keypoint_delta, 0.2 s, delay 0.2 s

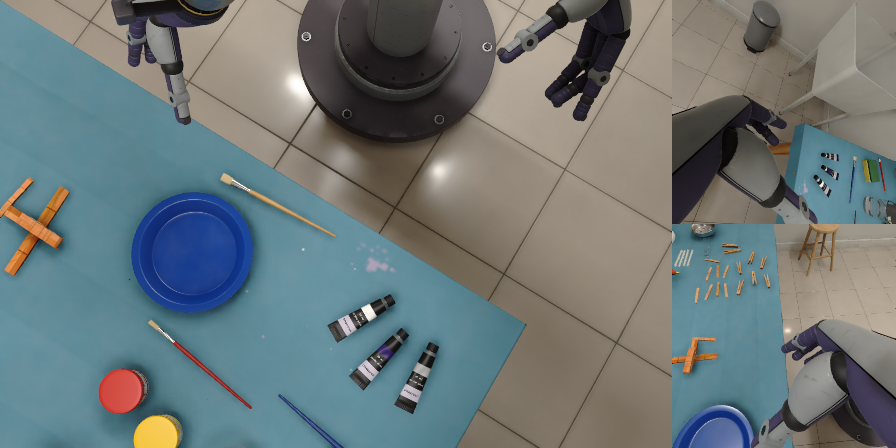R -212 743 301, -16 82 -55, -53 40 75, 106, tips 16 -12 136, 28 115 137, 5 116 138, -18 116 134. L 231 671 275, -57 43 -70, -76 -60 25, 101, tips 17 12 136, 28 -115 137, 5 -96 138, -16 -102 136. Camera 1683, 0 99 17, 100 0 0

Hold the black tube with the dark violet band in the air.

R500500500 L500500500522518493477482507t500500500i500501500m500559461r505568459
